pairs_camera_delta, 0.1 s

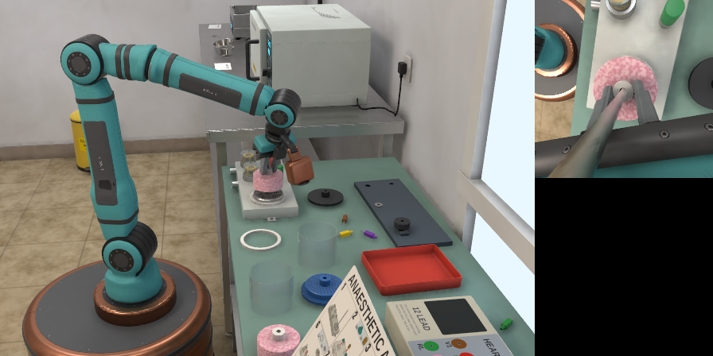R 3 -27 1800, -17 71 68, 88 -20 43, 26. Base. Camera 849, -1 -91 -41

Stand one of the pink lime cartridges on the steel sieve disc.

position x=+1 y=+8 z=+3 grip=-5
